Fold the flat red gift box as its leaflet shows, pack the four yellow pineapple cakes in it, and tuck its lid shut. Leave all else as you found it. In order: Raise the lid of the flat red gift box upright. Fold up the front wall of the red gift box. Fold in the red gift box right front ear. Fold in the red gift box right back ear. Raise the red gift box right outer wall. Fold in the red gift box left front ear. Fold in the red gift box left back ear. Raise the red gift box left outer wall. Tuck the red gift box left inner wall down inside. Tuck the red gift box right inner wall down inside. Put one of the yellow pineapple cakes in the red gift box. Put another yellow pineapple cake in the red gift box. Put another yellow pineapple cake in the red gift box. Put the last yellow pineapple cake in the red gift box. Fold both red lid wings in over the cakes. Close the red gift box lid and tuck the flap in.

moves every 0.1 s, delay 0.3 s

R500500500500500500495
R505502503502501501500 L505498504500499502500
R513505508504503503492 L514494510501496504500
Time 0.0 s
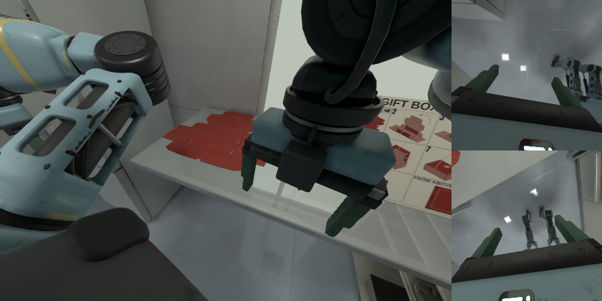C538 R525550281501600500582499442110e588506240 L387562327501600500582500443110e463513326 E535538

R523509514507505505500 L524490516502493508500
R531512518510507507490 L532487522503491511500
R535513521512508509500 L537485526503490512500
R537514523513509509491 L539484527503489513500
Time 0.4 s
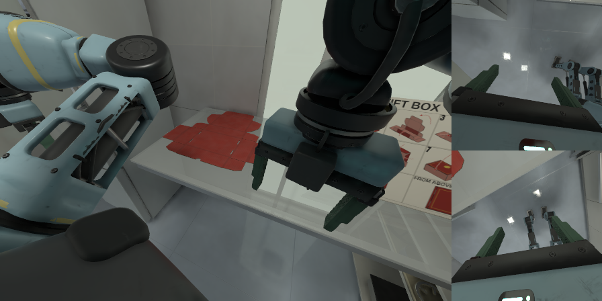C538 R530552285497600506579506439098e594509237 L392559330494600502585506447110e472516324 E535538

R538515524514509509500e532522474 L539483528504489513500
R538515524514509509491e530524473 L539484527504489513500
R539515524514509509500e527525473 L539484527503488513500
R539515524514509509491 L539484528503488514500
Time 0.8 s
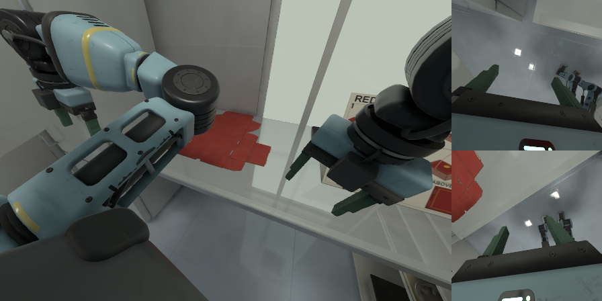C538 R546558294485595526568529433079e609519227 L409552342474596504589526463110e491527317 E535538

R538515523514509509500 L539484528504489514500
R539515524514509510493 L540484529504489513500
R537513522513509509500 L537484526504489512500e505508496
R533512520511508508496 L534486524503490511500e502504498
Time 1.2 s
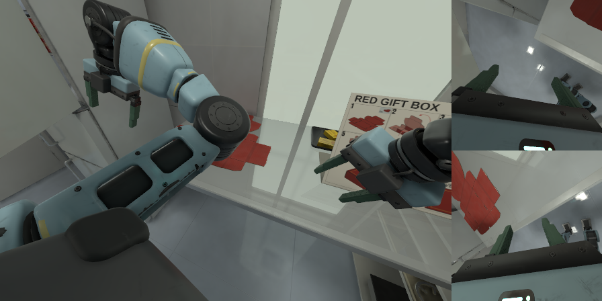C538 R563565305478585548553552433061e619531216 L426545354454589502587546480110e501538310 E535538

R526510516509506506500 L527489520503492509500
R519507513507505504500 L519492515502494507500
R511505508504503502500 L511496509501496504500
R504502503502501501500 L504498503
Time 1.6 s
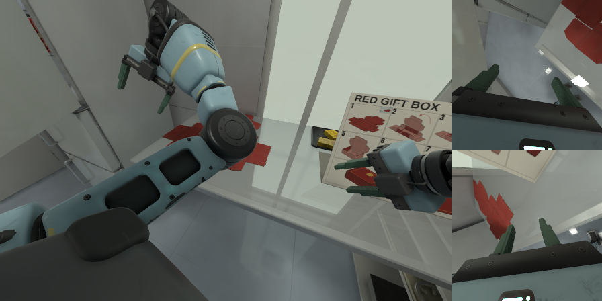C538 R578571314474572564539568438050e623541209 L441539365439579498579561495110e502541310 E535538

R501500500
hold
hold
hold
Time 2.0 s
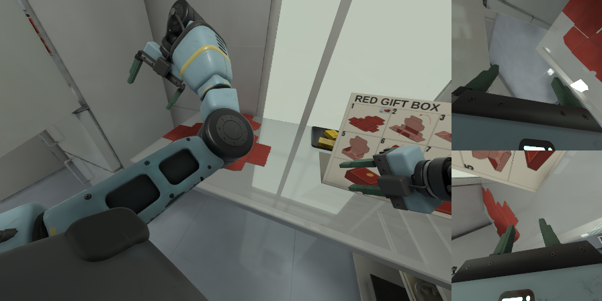C538 R581572316475569568535572440050e624544208 L444538367436577496577564498110e501541311 E535538

L500499501501500500500
L500496502503500500500
L500492504505500501500
L500490506507500501500e497502503
L500488507508500501500e495504505
L500485508509500501500e495501505
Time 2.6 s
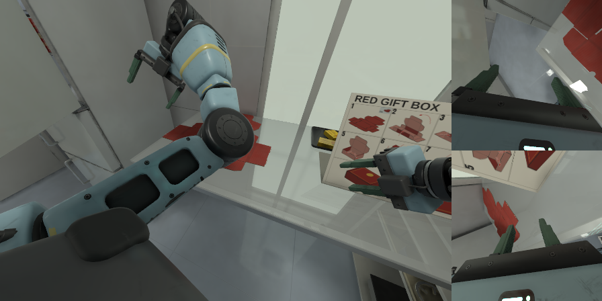C538 R581572316475569568535572440050e624544208 L444536368436577499577564500110e501540310 E535538

L502482509511500502500e496500504
L503479510513500503500e495502505
L504476510514500503500e493501507
L506475511515501503500e494501506
